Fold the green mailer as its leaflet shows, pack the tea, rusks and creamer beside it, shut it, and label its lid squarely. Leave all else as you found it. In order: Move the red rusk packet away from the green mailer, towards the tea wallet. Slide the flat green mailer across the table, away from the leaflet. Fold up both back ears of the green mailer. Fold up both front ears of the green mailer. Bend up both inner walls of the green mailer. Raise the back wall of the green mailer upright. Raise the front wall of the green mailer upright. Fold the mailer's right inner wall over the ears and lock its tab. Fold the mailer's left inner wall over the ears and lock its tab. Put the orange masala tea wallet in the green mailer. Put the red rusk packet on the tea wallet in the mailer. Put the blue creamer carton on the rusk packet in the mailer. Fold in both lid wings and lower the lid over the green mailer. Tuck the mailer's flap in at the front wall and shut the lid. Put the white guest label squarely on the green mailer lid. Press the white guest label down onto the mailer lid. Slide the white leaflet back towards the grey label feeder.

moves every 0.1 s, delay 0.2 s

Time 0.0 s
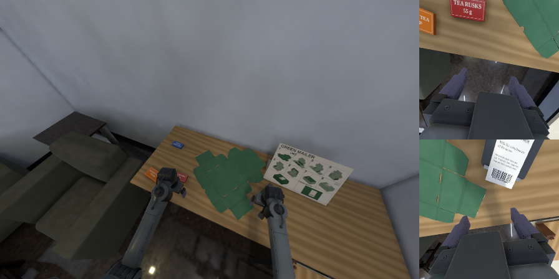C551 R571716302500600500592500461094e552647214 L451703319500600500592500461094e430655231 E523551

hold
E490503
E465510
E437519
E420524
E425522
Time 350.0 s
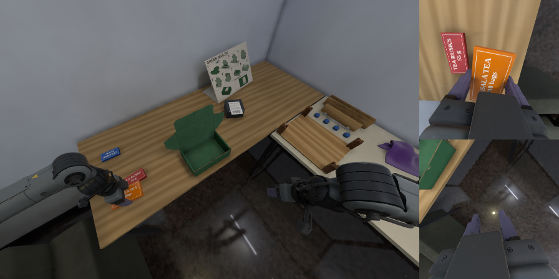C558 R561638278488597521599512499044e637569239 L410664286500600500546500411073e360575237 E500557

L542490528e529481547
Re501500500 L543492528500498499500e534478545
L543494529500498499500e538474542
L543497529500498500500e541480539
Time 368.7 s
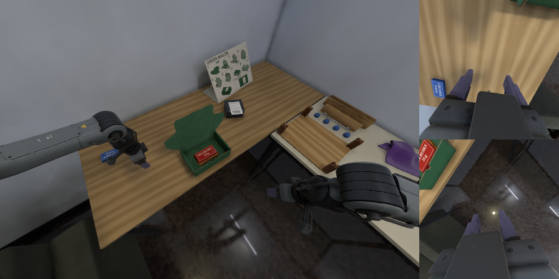C558 R561638278488597521599512499044e637569239 L413659324497600507553507415071e378560263 E500557

L450504517502501501500e495502495
L450505516502500502500
L451506516502500502500
L451506517502501501500
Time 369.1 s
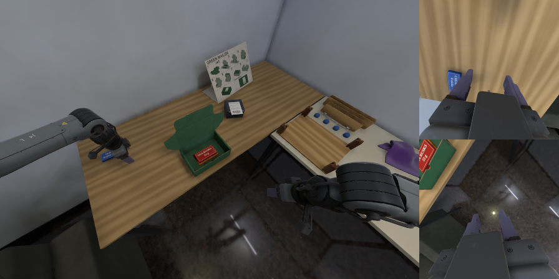C558 R561638278488597521599512499044e637569239 L390661332495599509552510415071e376561261 E500557

L450507517502501501500
L450507516502501501500
L450507516502501502500e513520512
L454507516e520525518
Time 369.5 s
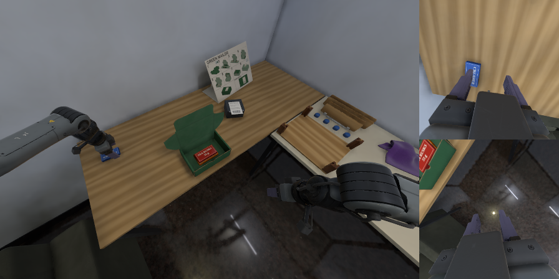C558 R561637278488597521599512499044e637569239 L368664339494599511550513415071e378566264 E500557

L473505509e516517513
L492501503e506506504
L499499501501499500500e500499500
Le499500499
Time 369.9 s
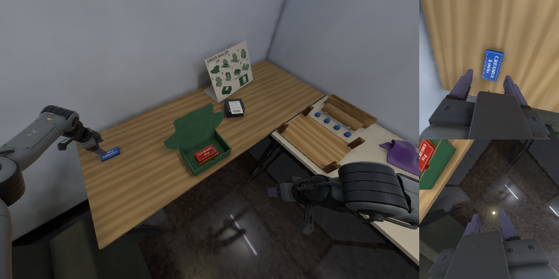C558 R561636278488597521599512499044e637568239 L352665344493599513549515414071e384572269 E500557

hold
L500503500
L500514500
L500528500
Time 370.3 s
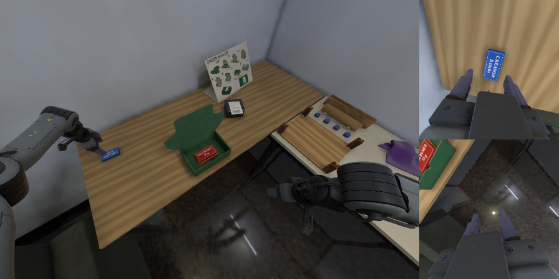C558 R561637278488597521599512499044e637569239 L352666344493599513550515415071e384573269 E500557

L501532499
L501529500500500500497
L499524500
L499521500
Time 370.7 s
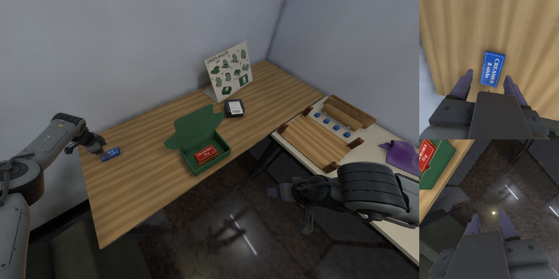C558 R561637278488597521599512499044e637569239 L352677344493599513550515415071e390583271 E500557

L499513500
L500505501
hold
hold
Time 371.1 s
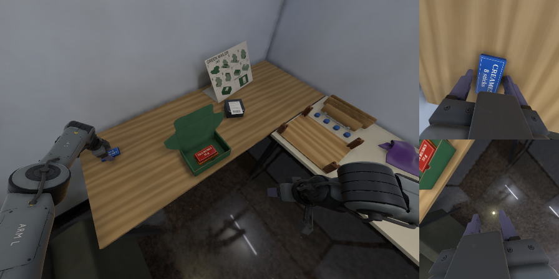C558 R561637278488597521599512499044e637569239 L352685344493599513550515415071e394589273 E500557

L500500500500500501497
hold
L500499500500500500497
hold
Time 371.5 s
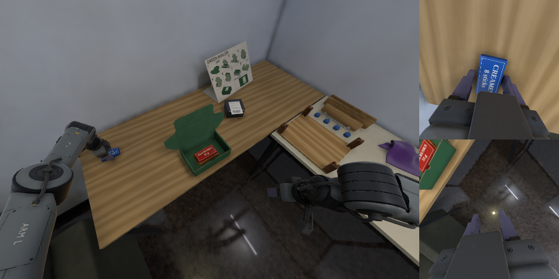C558 R561637278488597521599512499044e637569239 L352685344492599513550516415065e394589273 E500557

L500500500500500500497
hold
L500500500500500500497
L500500500
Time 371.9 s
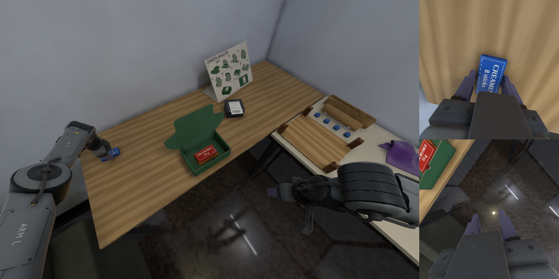C558 R561637278488597521599512499044e637569239 L352685344492599513550516415059e394589273 E500557

L500500500500500500497
L500499499
L502486498500499500497
L506470498
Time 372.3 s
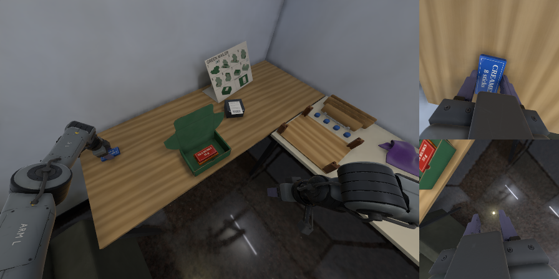C558 R561637278488597521599512499044e637569239 L352685344492599513550516415053e393588273 E500557

L512465497
L520469494
L530476491499500499500
L537481488
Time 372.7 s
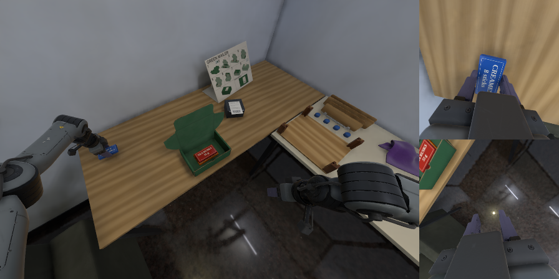C558 R561637279488597521599512499044e637569239 L356673343491599514551516415052e381575266 E500557

L542485486499500499500e485484488
L546488485e490486490
L549490485499499499500
L550491484
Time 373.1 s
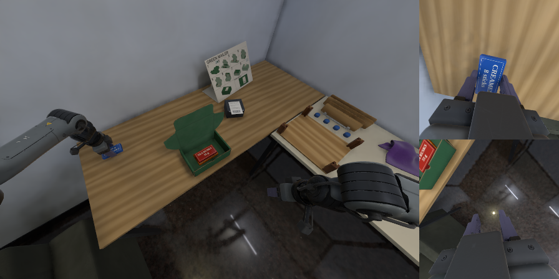C558 R561638279488597521599512499044e637569239 L373665337492599513551515415052e374568260 E500557

L550492484499500499500
L549493484498500499500
L550494484498499499500
L550495484e509497509
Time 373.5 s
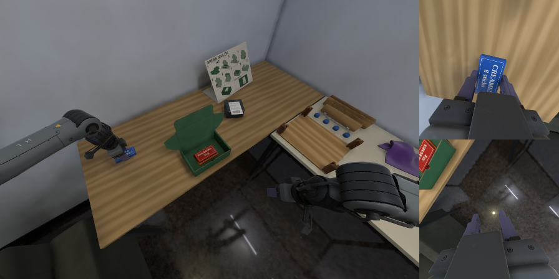C558 R561638278488597521599512499044e637569239 L395661330493599512552514416052e374567259 E500557

L549497483499500499500e511495511
L549498484499500499500
L550498484499499499500
L550499484e521493518
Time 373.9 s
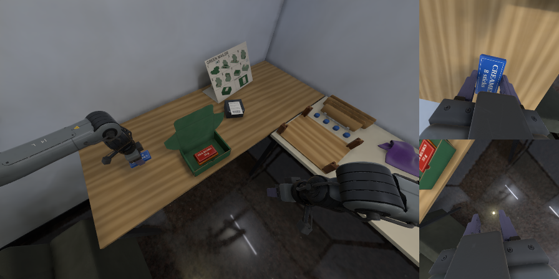C558 R561638278488597521599512499044e637569239 L417659323493599510553512416052e379566264 E500557

L549499486499500499500e524490519
L548499491498500499500e529495521
L547500497e533494522
L547500506499499499500e538491522
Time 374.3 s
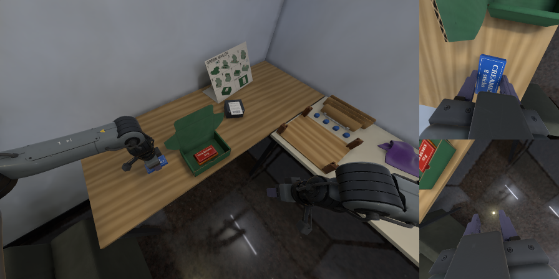C558 R561637278488597521599512499044e637569239 L439658316494599509554510416052e389563273 E500557

L545501515
L544501522
L544501526
L544502529500500499500
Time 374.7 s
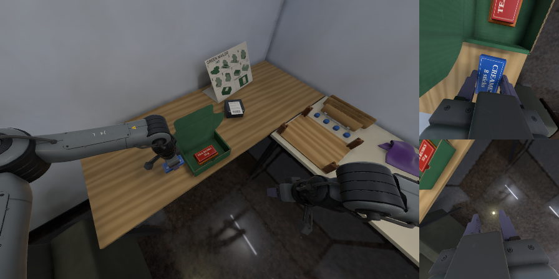C558 R561637278488597521599512499044e637569239 L460659320495600507555509417052e408562282 E500557

L543502529
L543502529e555503508
L543503529500500500500
L541503528
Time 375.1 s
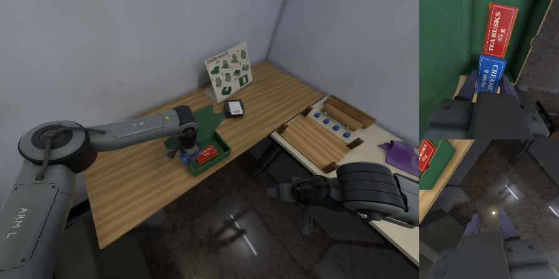C558 R561637278488597521599512499044e637569239 L480660333496600507555508417052e432564287 E500557

L526502517
L508500506
hold
L498500501
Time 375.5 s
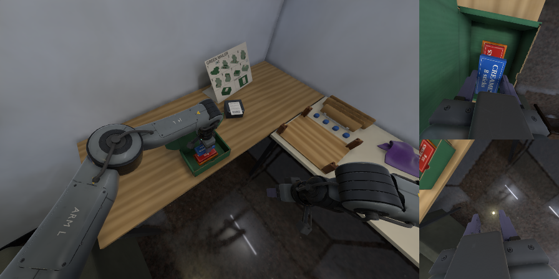C558 R561638278488597521599512499044e637569239 L494661342496600506555508417052e449568287 E500557

hold
L500501500
L498512500
L497524500
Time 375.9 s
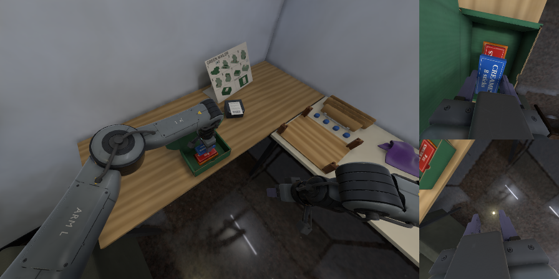C558 R561638278488597521599512499044e637569239 L494661342496600507555508417052e449568287 E500557

L498528499
L499525500500500500516
L499521500
L499517500
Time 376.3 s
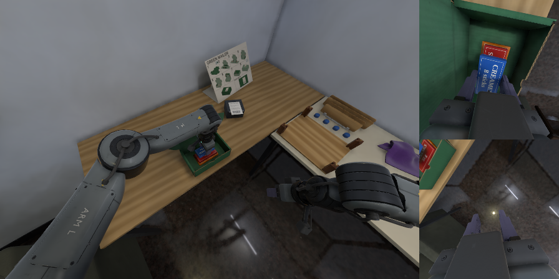C558 R561638278488597521599512499044e637569239 L493671342496600506555508417052e451575286 E500557

L499510500
hold
hold
hold
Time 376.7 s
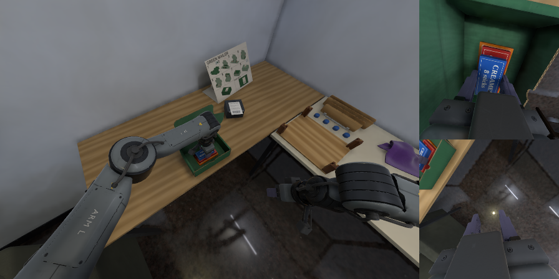C558 R561638278488597521599512499044e637569239 L493677342496600507555508417059e452579286 E500557

hold
hold
L500478499
L499457497500500500493
L497450496e481464504
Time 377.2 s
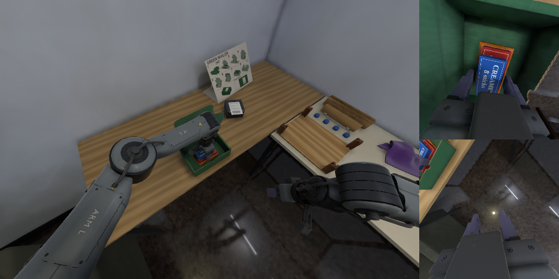C558 R561638278488597521599512499044e637569239 L492676342496600506555508417068e451576286 E500557

L497452491499500499489e480463502
L497453487498500499500e482461499
L496454485498500499496e483459496
L494454483498500499500e484459494
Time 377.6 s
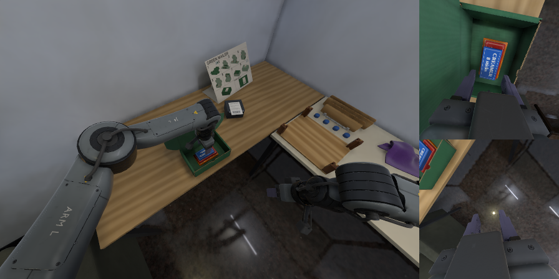C558 R561638278488597521599512499044e637569239 L492654339497600506555507417057e442559287 E500557

L494454482498500499495e484459491
L494454481498500499500e486458488
L494455481498500499496e488461486
L494455481498500499500e489462484
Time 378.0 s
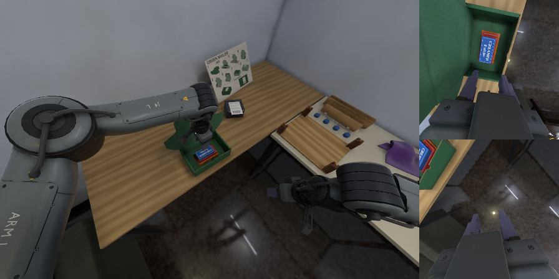C558 R561638279488597521599512499044e637569239 L489633331498600504555505416048e434541283 E500557

L495454481498500499500e490464482
L495454482498500499500e492464480
L495458483498500499500e494467479
L496474489
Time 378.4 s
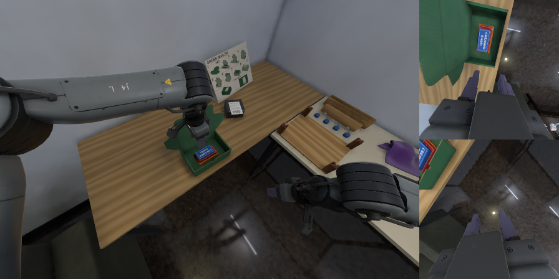C558 R561638278488597521599512499044e637569239 L487613323500600502555502416044e429524275 E500557

L499492496499500500500
hold
hold
hold
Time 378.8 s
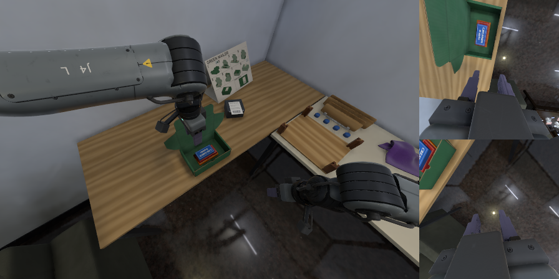C558 R561638278488597521599512499044e637569239 L485603319500600500555500416044e428519271 E500557

hold
R500498500 L500498500
R500491500e500492500 L500491500e500491500
R500483500e500483500 L500483501e500482500
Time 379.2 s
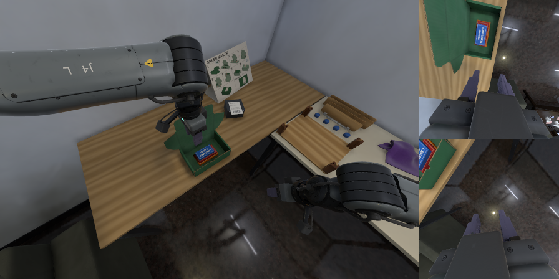C558 R561637278488597521599512499044e637569239 L485603319500600500555500416044e428519271 E500557

R500479501e500479500 L500479501e500479500
R500480500e500481500 L500481500e500481500
R500485499e500484500 L500486500e500484501
R500494500 L500494500
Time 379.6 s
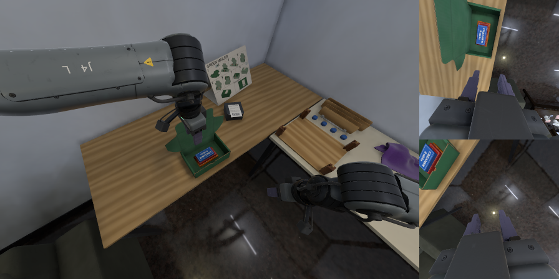C558 R561637278488597521599512499044e637569239 L485603319500600500555500416044e428519271 E500557

hold
hold
hold
hold
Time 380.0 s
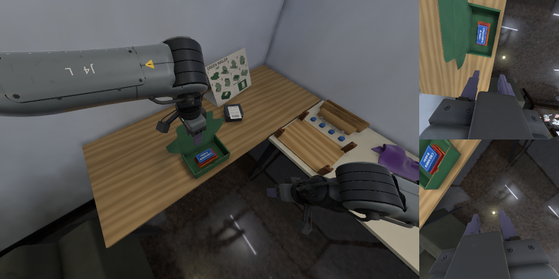C558 R561638278488597521599512499044e637570239 L485604319500600500555500416044e428519271 E500557

L500499500 B500499501
B501494507
B503484517
B505473530
B507463542
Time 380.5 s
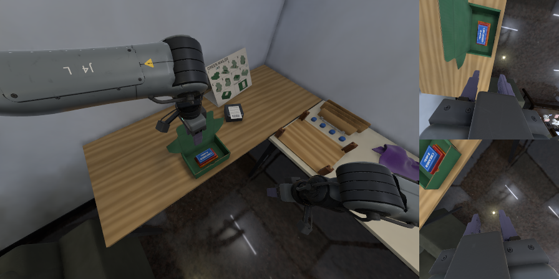C558 R561638278488597521599512499044e638569241 L485603319500600500555500416044e429519271 E500557

B509454551
B511447559
B513442565
B514439569
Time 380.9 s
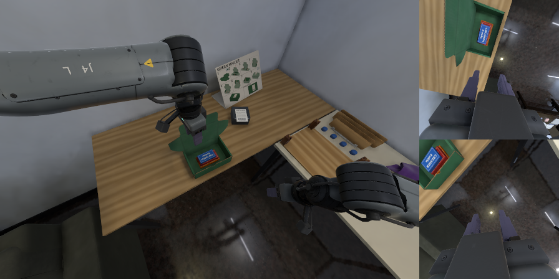C558 R561638278488597521599512499044e639569243 L485603319500600500555500416044e429519270 E500557

B514438570
B514439569
B513442566
B512446560
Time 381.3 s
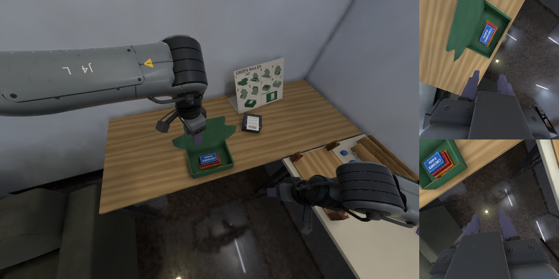C558 R561638278488597521599512499044e639569243 L485603319500600500555500416044e429519270 E500557

B510453553
B508462543
B506471533
B504481521
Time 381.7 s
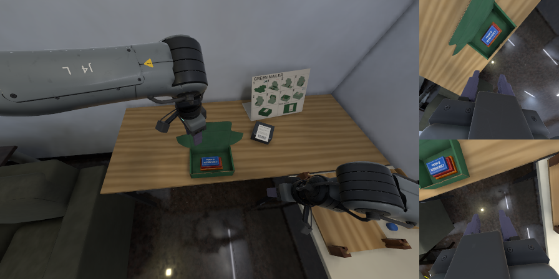C558 R561638279488597521599512499044e638570241 L485603319500600500555500416044e428519270 E500557

B501492509
hold
hold
hold
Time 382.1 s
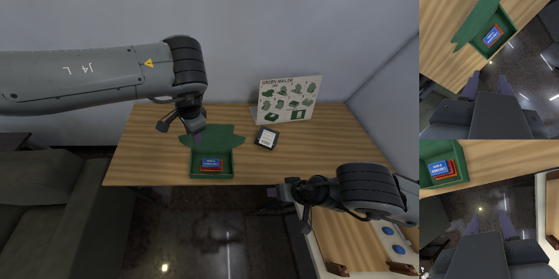C558 R561638279488597521599512499044e636570239 L485603319500600500555500416044e428519271 E500557

hold
hold
hold
R497499514500492499500e497494508 L496506506500503499500
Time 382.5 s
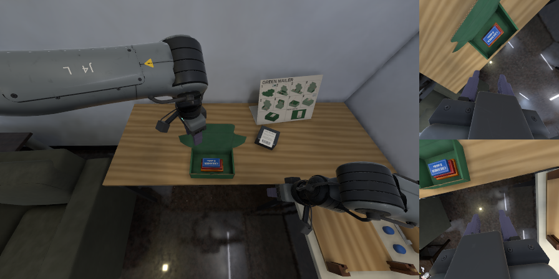C558 R561638279488597521599512499044e637570239 L485603319500600500555500416044e428519271 E500557

R494499528500484499500e493489515 L492512512500506499500
R492498533500482499500 L491514515500507499500
R492499532500482498500e489484519 L491514514501507498500
R492500530500482498500e488480519 L490517512500507498500
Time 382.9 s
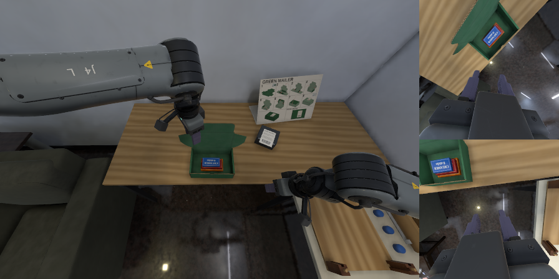C558 R560639286486597519598511515044e634568244 L483608322501600500550500413044e427522273 E500557

R493497531501482498500e487481518 L491513513500507499500
R493498533501482498500e485482519 L492512514501507499500
R494499532500482498500e483489520 L491515513500507498500
R493498531500482498500e482493520 L491515513500507498500
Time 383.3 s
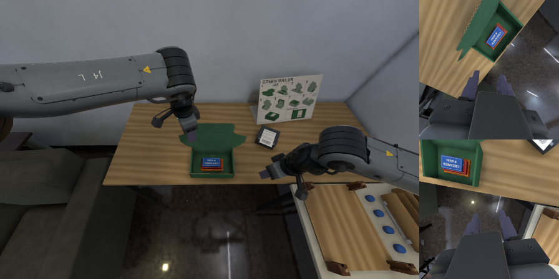C558 R556637300484598515591508542044e627558253 L479613328503600500540499408044e426525275 E500557

R492499531501482498500e481495520 L491514514501507499500
R493498532501482499500e480494519 L491514513501507499500
R493499531500481499500e478496520 L492514513500507498500
R493499531500482498500e476496520 L491515513500507498500e497517508
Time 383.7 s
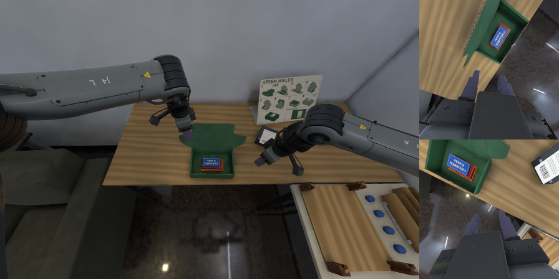C558 R553636315483598510576506565044e619555262 L475620334506600500530498404044e425529277 E500557

R493499530501482498500e474495520 L491514514501507499500e497518508
R493500529501482498500e474495518 L491514513500506499500e499516507
R493501528500482498500e471495518 L492514513500507499500e500516507
R492502527500482498500 L491515513501507499500
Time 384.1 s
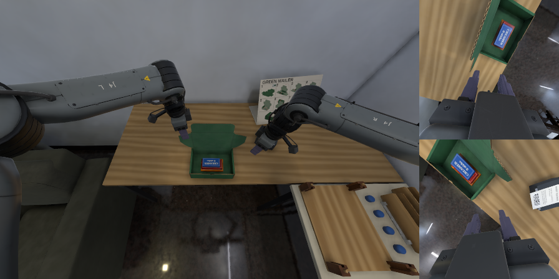C558 R550636328484598506554504584044e607553271 L471626340508600499519498402044e425536280 E500557

R492503525501482498500 L491514513501507498500
R492504523501482498500 L491514513500507498500e502517506
R493505523500482498500 L492514513500507499500e504518506
R493505524500482498500 L492514513500507499500e505517505
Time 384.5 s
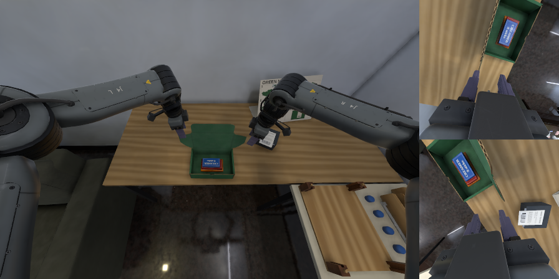C558 R547637340485599501529503596044e593552279 L467633346510599499508498400044e425543283 E500557

R493504522501483499500 L491513513501506499500e505517505
R495503513501489499500 L494509508501503499500
hold
L501500500500500500500
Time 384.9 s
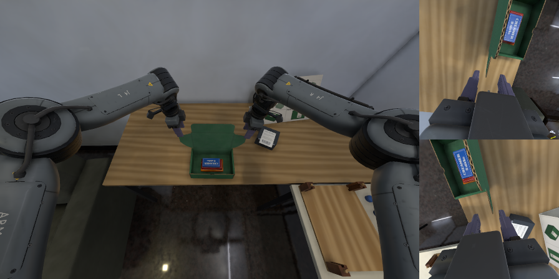C558 R543639350487599498503502600044e578553284 L464639352512599498498498400044e427549285 E500557

hold
hold
R498514499500500500496 L501513499500500500496
R496528499 L503528498
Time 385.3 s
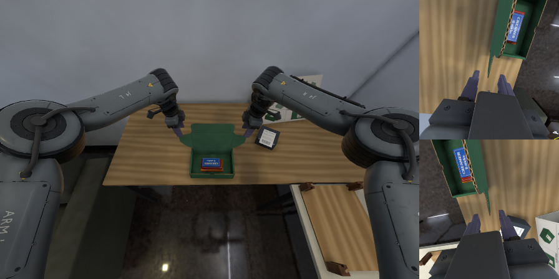C558 R543639350488599498502502600044e578553284 L464639352512599498498498400044e428549285 E500557

R496533498 L504534497
R496529498 L504530498
R497518500 L502517499
R499506500 L500505500
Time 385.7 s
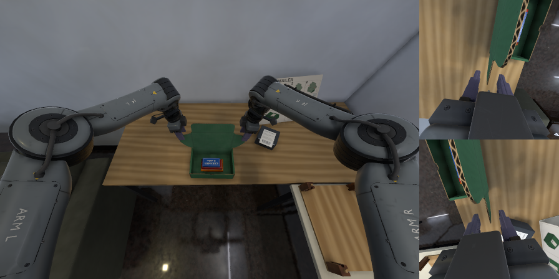C558 R542650350488599498502502600040e577560285 L465650351512599498498498400040e428557286 E500557

L500500501
R500499500500500500496 L500500500500500500496
hold
R500500500500500500496 L500500500500500500496
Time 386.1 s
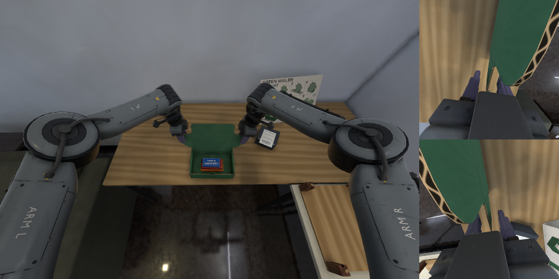C558 R541653349488599498502502600036e577561285 L465653351512599498498498400036e428558286 E500557

hold
R500500500500500500496 L500500500500500500496
R500500500
R500500500500500500496 L500500500500500500496
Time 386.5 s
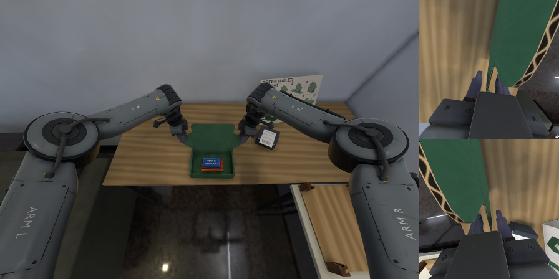C558 R541653349488599498502502600028e577561285 L465653351512599498498498400028e428558286 E500557

hold
R500500500500500500496 L500500500500500500496
hold
R500500500500500500496 L500500500500500500496
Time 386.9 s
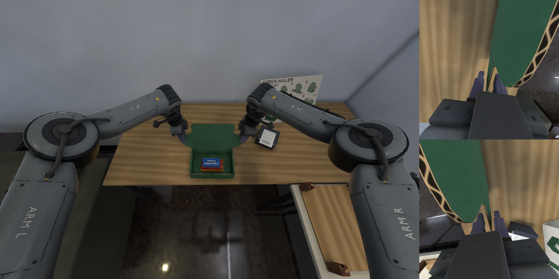C558 R541653349488599498502502600020e577561285 L465653351512599498498498400020e428558286 E500557

hold
R500500500500500500496 L500500500500500500496
hold
R500500500500500500497 L500500500500500500497
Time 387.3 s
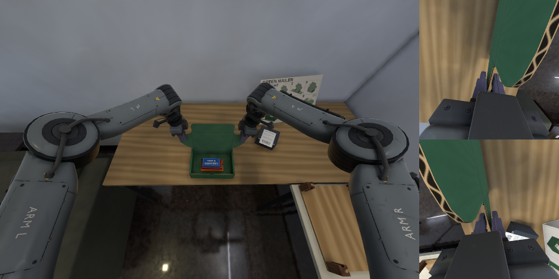C558 R541653349488599498502502600012e577561285 L465653351512599498498498400012e428558286 E500557

hold
R500500500500500500497 L500500500500500500497
hold
hold
